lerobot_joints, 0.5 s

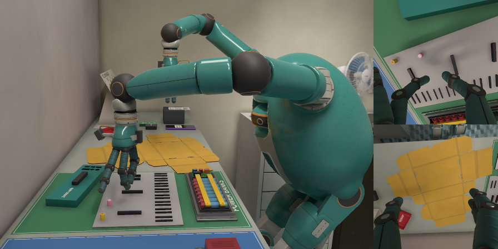R joints 154 64 -113 106 -55 77 151, 465 -130 211, 0 0 -100, 0 100 0, 126, tips 0 -75 146, 12 74 147, -12 74 147. L joints 112 71 -90 77 -80 81 -82, 598 339 58, -1 6 -100, -37 -93 -5, 65, tips 0 21 146, 12 -104 128, -12 -19 147. Torso joints 390. Base. Camera 538 1155 386, -11 -97 -22, -99 10 3
{"right_j1.pos": 154.3, "right_j2.pos": 63.6, "right_j3.pos": -112.5, "right_j4.pos": 105.9, "right_j5.pos": -55.2, "right_j6.pos": 76.7, "right_j7.pos": 150.6, "right_grip.pos": 100, "right_thumb_x.pos": 0.0, "right_thumb_y.pos": -74.9, "right_thumb_z.pos": 145.6, "right_index_x.pos": 11.5, "right_index_y.pos": 73.6, "right_index_z.pos": 146.7, "right_middle_x.pos": -11.5, "right_middle_y.pos": 73.6, "right_middle_z.pos": 146.7, "left_j1.pos": 112.1, "left_j2.pos": 71.0, "left_j3.pos": -90.5, "left_j4.pos": 77.0, "left_j5.pos": -80.0, "left_j6.pos": 81.3, "left_j7.pos": -82.4, "left_grip.pos": 52, "left_thumb_x.pos": 0.0, "left_thumb_y.pos": 20.7, "left_thumb_z.pos": 145.6, "left_index_x.pos": 11.5, "left_index_y.pos": -103.8, "left_index_z.pos": 128.1, "left_middle_x.pos": -11.5, "left_middle_y.pos": -19.3, "left_middle_z.pos": 146.9, "t1.pos": 390.1, "forward.pos": 0.0, "left.pos": 0.0, "turn_left.pos": 0.0}

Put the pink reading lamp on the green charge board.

{"right_j1.pos": 154.3, "right_j2.pos": 63.7, "right_j3.pos": -112.5, "right_j4.pos": 105.9, "right_j5.pos": -55.2, "right_j6.pos": 76.7, "right_j7.pos": 150.6, "right_grip.pos": 100, "right_thumb_x.pos": 0.0, "right_thumb_y.pos": -74.9, "right_thumb_z.pos": 145.6, "right_index_x.pos": 11.5, "right_index_y.pos": 73.6, "right_index_z.pos": 146.8, "right_middle_x.pos": -11.5, "right_middle_y.pos": 73.6, "right_middle_z.pos": 146.8, "left_j1.pos": 109.2, "left_j2.pos": 64.1, "left_j3.pos": -88.9, "left_j4.pos": 60.4, "left_j5.pos": -80.7, "left_j6.pos": 80.6, "left_j7.pos": -111.3, "left_grip.pos": 52, "left_thumb_x.pos": 0.0, "left_thumb_y.pos": 20.6, "left_thumb_z.pos": 145.5, "left_index_x.pos": 11.5, "left_index_y.pos": -104.1, "left_index_z.pos": 127.8, "left_middle_x.pos": -11.5, "left_middle_y.pos": -20.1, "left_middle_z.pos": 147.5, "t1.pos": 390.1, "forward.pos": 0.1, "left.pos": 0.2, "turn_left.pos": 0.0}
